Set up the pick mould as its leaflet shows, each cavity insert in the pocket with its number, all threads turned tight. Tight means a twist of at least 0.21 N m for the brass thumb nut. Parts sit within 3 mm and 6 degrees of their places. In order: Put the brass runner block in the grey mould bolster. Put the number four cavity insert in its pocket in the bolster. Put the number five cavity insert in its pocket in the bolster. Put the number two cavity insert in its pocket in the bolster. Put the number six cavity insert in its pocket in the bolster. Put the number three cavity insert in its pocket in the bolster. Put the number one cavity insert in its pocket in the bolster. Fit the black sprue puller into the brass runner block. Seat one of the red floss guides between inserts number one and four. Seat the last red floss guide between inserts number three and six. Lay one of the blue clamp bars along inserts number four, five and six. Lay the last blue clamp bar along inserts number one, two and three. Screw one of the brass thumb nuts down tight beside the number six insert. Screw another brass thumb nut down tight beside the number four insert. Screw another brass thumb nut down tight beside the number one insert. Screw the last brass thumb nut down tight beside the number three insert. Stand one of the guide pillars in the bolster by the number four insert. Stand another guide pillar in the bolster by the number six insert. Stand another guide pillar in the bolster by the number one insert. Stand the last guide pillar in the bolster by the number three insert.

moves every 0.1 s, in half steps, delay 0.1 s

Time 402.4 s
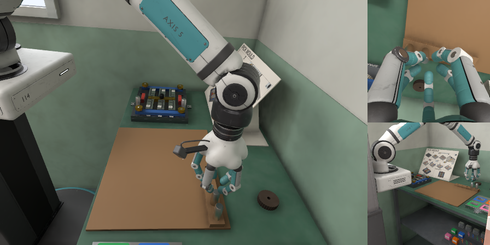C535 R526602340500600500558500581029t500478646i521493646m513518647r486519647l479493646e444486369

hold
hold
hold
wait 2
R498498501
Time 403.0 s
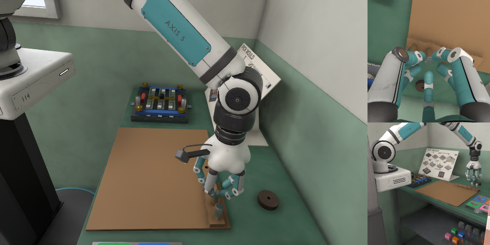C535 R527603339500600500558500581029t500478646i521493646m513518647r486519647l479493646e445487369

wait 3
R498502501
R500508503
R500516503
R498522501
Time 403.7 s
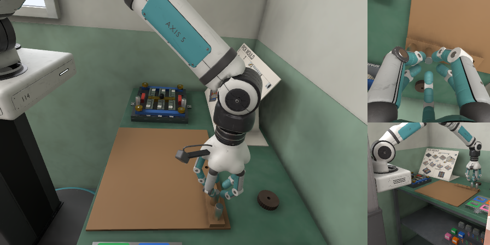C535 R527604339500600500558500581029t500478646i521493646m513518647r486519647l479493646e445488369

R499524498
R499524498
R497518500
R498510501500500500500
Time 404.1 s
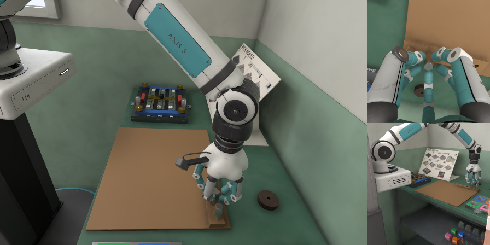C535 R527609339500600500558500581029t500478646i521493646m513518647r486519647l479493646e447491368

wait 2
R497498500
hold
Rt500501500i499500500m499498500r501499500l501501500
Rt500504500i496501500m497496500r503496500l504502500
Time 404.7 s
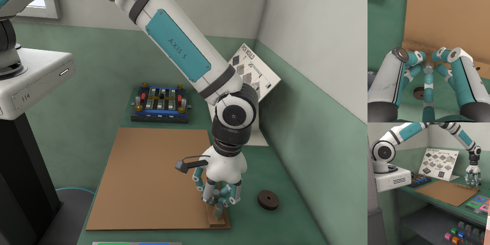C535 R527611339500600500558500581029t500478646i521493646m513518647r486519647l479493646e447491368

Rt500504500m497496500l507503500
Rt500504500i496502500m497496500r503496500l504501500
Rt500504500i496502500m497496500r503496500l505501500
Rt500504500i496502500m497496500r503496500l504501500
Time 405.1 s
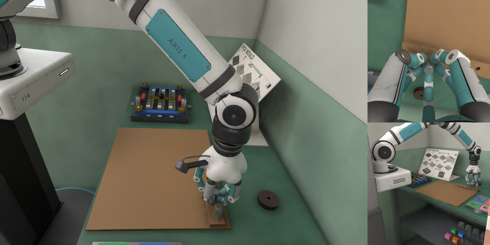C535 R527611339500600500558500581020t500482646i517494646m510514647r489515647l483495647e447491368

Rt500501500i499500500m499498499r501499499l501500500
Rt500508495i488504493m491488492r508489492l513504492
Rt500516490i478507485m485480483r515480484l523508484
Rt500518488i475508482m483478480r516478481l525509481
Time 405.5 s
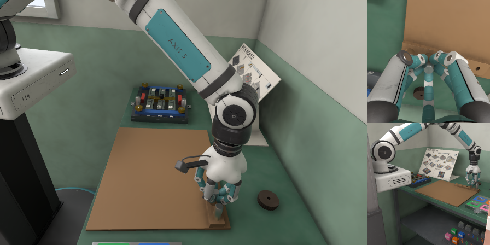C535 R527611339500600500558500581015t500485646i515495646m509512647r491513646l485495646e447491368

Rt500512493i483505489m488484487r511485488l518507488
Rt500512493i483506489m488484487r512484488l518507488
Rt500513492i481506487m487483486r513484487l519507487
Rm486482486r513483487l520507487
R498490501
R498478501m486482485l520508486
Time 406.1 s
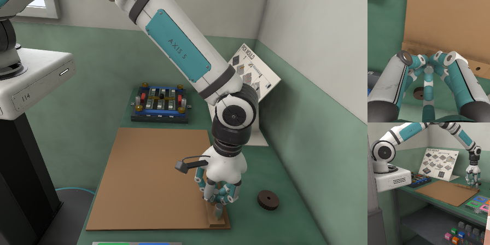C535 R527611339500600500558500581014t500485645i514495645m509512646r491512646l486495646e447491368

R499458498
R498442501
R495434511t500516490i478507485m484479483r515481484l523508484
R495432523t500518488i475508482m483477480r517478481l526509481
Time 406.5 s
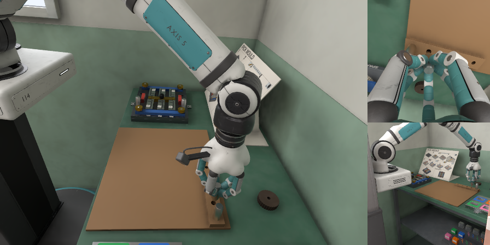C535 R527603339500600500558500581014t500485645i514495645m509512646r491512646l486495646e445487369

R492442547t500520487i473509479m481475477r518476479l528510478
R490456573
R485476596
R484488609r518476478
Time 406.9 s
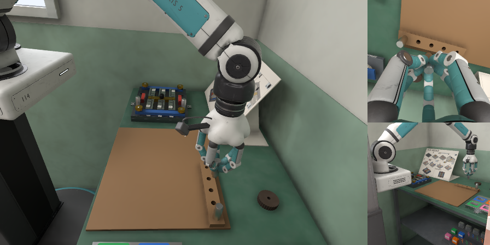C535 R526591349500600500558500581014t500486645i514496645m509512646r491512646l486495646e440479375

R483496615
R481498616
R481498619
R483496618
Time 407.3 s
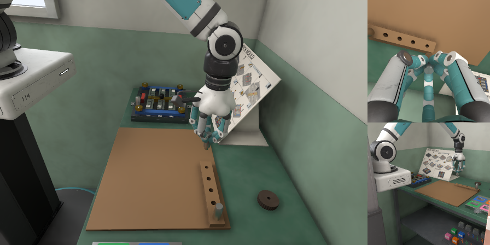C535 R522590374500600500558500581014t500486645i514496645m509512646r491512646l486495646e436473386

R481498616
R481498616
R481498616
R483498618
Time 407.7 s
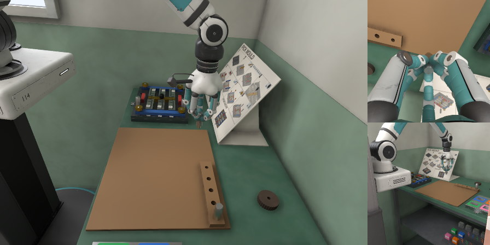C535 R518590400500600499558500581014t500486645i514496645m509512646r491512646l486495646e434470396

R481498616
R481498616
R481496616
R481496616
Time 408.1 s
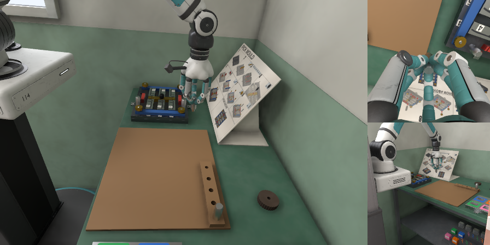C535 R515591426500600499558501581014t500486645i514496645m509512646r491512646l486495646e432470407

R483498615
R481500616
R481502616
R482510613
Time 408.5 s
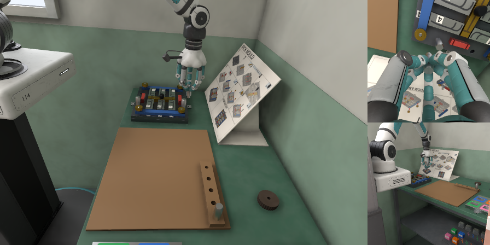C535 R511591452500600499558501581014t500486645i514496645m509512646r491512646l486495646e432473418

R483526608
R485542596m481475476r519477478l528511477
R489548574
R492548552
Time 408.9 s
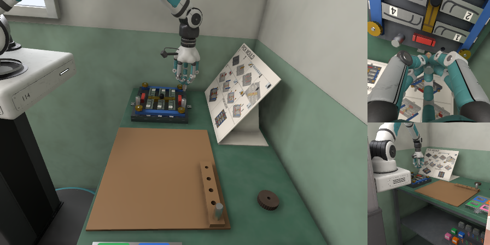C535 R508597476500600499558501581014t500486645i514496645m509512646r491512646l486495645e434480430

R494536526
R496520508
R497506500
hold
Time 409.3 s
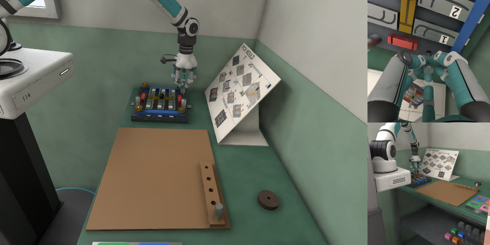C535 R507605483500600500558500581014t500486645i514496645m509512646r491512646l486495645e436486435

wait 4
R498496497
hold
R498496497
hold
hold
hold
R499498498
R497500500
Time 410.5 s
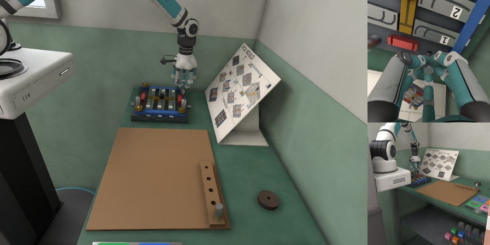C535 R507605483500600500558500581014t500486645i514496645m509512646r491512646l486495645e436486435

R497502500
R497502500
R499504498
R499506498
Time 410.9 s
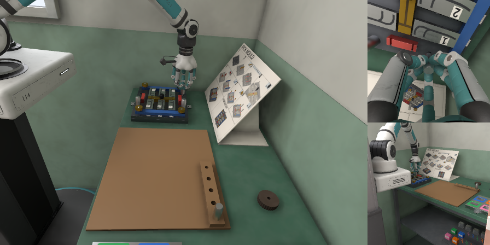C535 R507606483500600500558500581014t500486645i514496645m509512646r491512646l486495645e436487435

R499506498t500520486i473509479m480475475l528511478
R498506497
R496506498
R496506498
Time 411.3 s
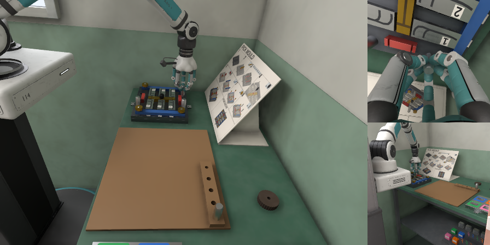C535 R507608483500600500558500581014t500486645i514496645m509512646r491512646l486495645e437488435

hold
hold
hold
R499498498t500511494i485505491m489486489r511487491l516506490
Rt500501500i499500500m500499500r500499500l501500500
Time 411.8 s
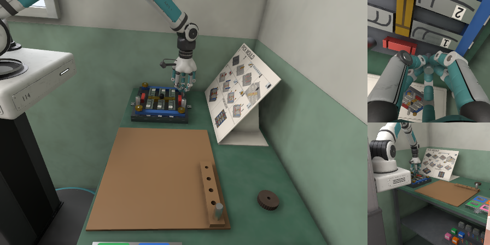C535 R507609483500600500558500581014t500486645i514496645m509512646r491512646l486495645e437488435

Rt500499500i501500500m500501500r500501500l499500500
Rr500500499
Rt500500499i500500499m500500499r500500499l500500499
Rt500499499i500500499m500500499r500500499l500500499
Rt500496499i503499499m502502499r498503499l497499499
Ri503499499m502503499l497499499
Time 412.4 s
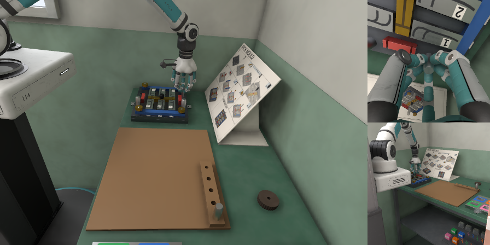C535 R507610483500600500558500581019t500483645i516495646m510514646r489514646l484495646e437489436

Rt500498500i503499500
Rt500499501m502502501r499502501l498499501
Rt500498501i502499501m501502501l498499501
Rt500498501i502499501
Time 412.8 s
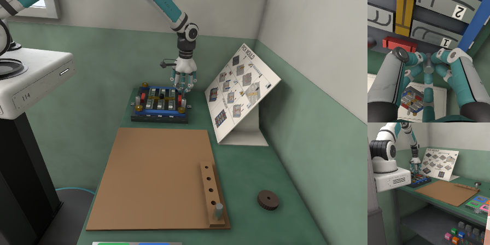C535 R507610483500600500558500581027t500479646i520494645m513518646r487518646l480493646e437489436

Rt500498501i502499501l498500501
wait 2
R498490497
R498482497
R497472500
R498464497
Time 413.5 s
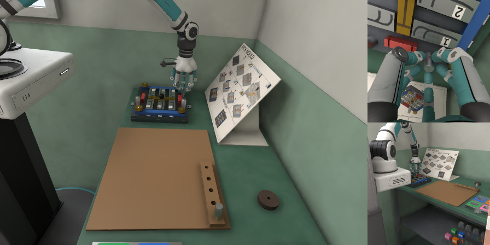C535 R507608483500600500558500581028t500478646i521493646m513518646r487518646l479493647e437488435

R499464488
R502470474
R504484451
R507492427
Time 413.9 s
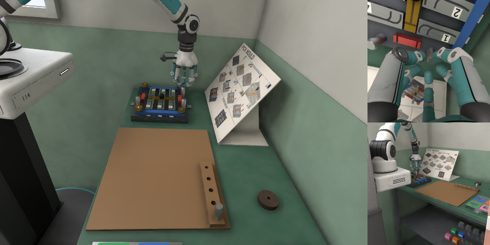C535 R507601481500600500558500581028t500478646i521493646m513518646r487518646l479493647e435484433

R511496404
R513496393
R511498384
R513498383
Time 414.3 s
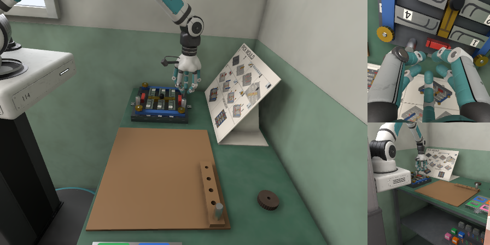C535 R510601462500600500558500581028t500478646i521493646m513518646r487518646l479493647e435479424

R513498383
R513498383
R515498382
R512498382
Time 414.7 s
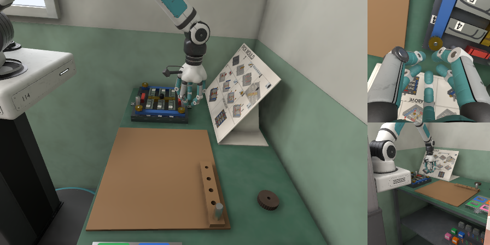C535 R513601436500600501558500581028t500478646i521493646m513518646r487518646l479493647e436475412

R512498382
R513498383
R513496383
R513496383
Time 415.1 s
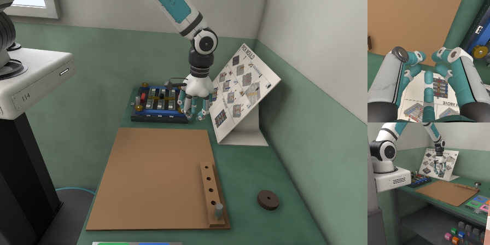C535 R517601411500600501558500581028t500478646i521493646m513518646r487518646l479493647e437474401

R513498383
R513500383
R513498383
R512498382
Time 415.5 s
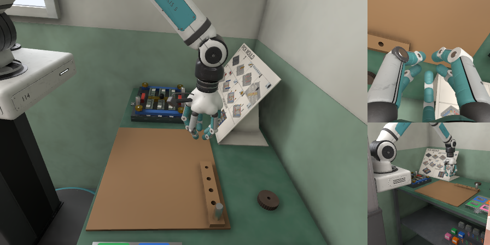C535 R520601385500600501558500581028t500478646i521493646m513518646r487518646l479493647e439476390

R515498382
R513498383
R513498383
R511498384
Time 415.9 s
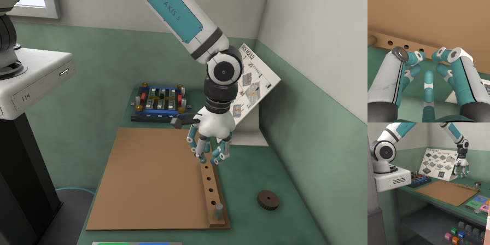C535 R524600360500600501558500581028t500478646i521493646m513518646r487518646l479493647e442480378

R512500391
R511500404
R509504425
R506506447
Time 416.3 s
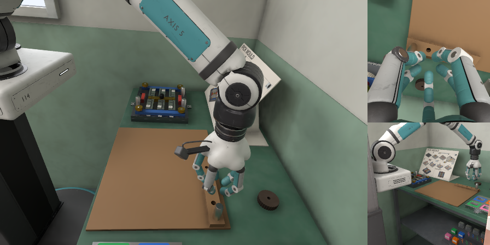C535 R527601336500600501558500581028t500478646i521493646m513518646r487518646l479493647e444487368

R502506472
R499504488
hold
hold
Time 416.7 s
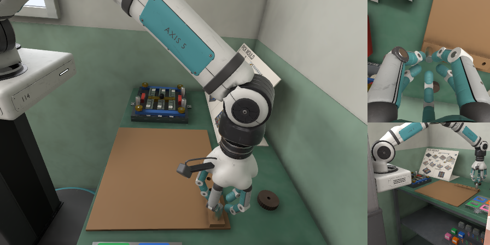C535 R528602329500600500558500581028t500478646i521493646m513518646r487518646l479493647e445491364

hold
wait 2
R498498504
hold
hold
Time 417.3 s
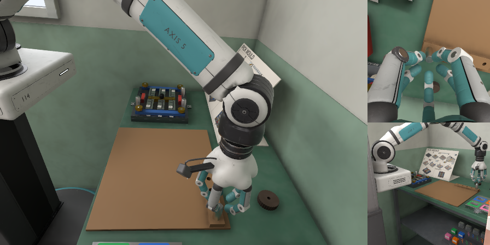C535 R528602329500600500558500581028t500478646i521493646m513518646r487518646l479493647e445491364

hold
R498502501
R498508501
R497516500
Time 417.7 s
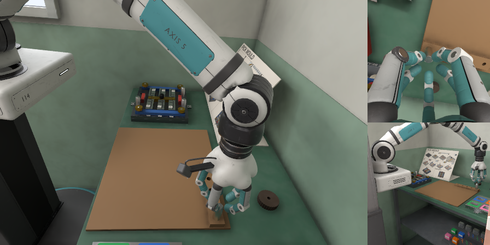C535 R528603329500600500558500581028t500478646i521493646m513518646r487518646l479493647e445491364

R497524500
R497528500
R500526500
R500518500
